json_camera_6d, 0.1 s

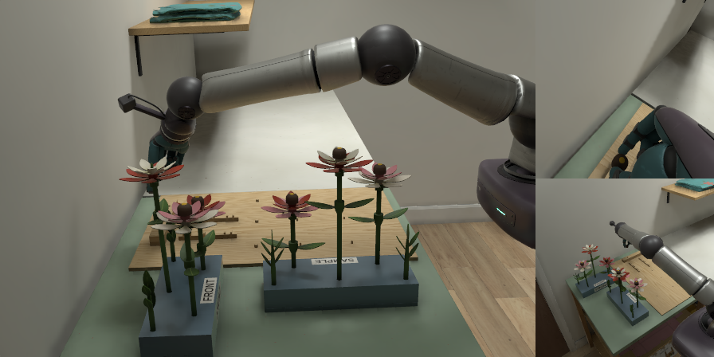R -237 11 1220, -27 93 25, -23 -31 92, 8, tips 16 30 124, 15 61 126, 7 44 67, -10 42 60, -21 40 54. Base. Camera 532, -4 -94 -33
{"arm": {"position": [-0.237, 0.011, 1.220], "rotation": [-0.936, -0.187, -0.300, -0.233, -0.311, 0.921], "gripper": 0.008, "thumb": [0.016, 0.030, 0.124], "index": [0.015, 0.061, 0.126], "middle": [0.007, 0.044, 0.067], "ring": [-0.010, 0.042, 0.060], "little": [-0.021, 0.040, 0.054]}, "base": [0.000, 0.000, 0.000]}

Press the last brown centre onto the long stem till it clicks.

{"arm": {"position": [-0.226, -0.020, 1.150], "rotation": [-0.880, -0.133, -0.455, -0.406, -0.286, 0.868], "gripper": 0.000, "thumb": [0.016, 0.035, 0.123], "index": [0.016, 0.056, 0.125], "middle": [0.006, 0.044, 0.068], "ring": [-0.010, 0.041, 0.059], "little": [-0.021, 0.040, 0.054]}, "base": [0.000, 0.000, 0.000]}
